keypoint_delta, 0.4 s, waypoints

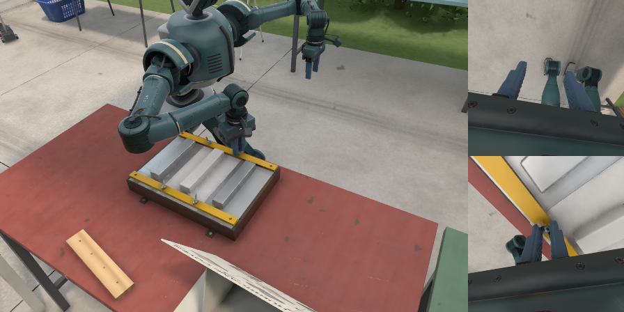R -23 761 888, 0 100 0, -82 0 -57, 13. L 277 698 1276, 1 100 -1, -55 0 -83, 57. Base. Camera 842, -3 66 75, 100 5 0

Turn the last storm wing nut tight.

R499500500511499508490499493 L501500499498500503498500503 B500500500
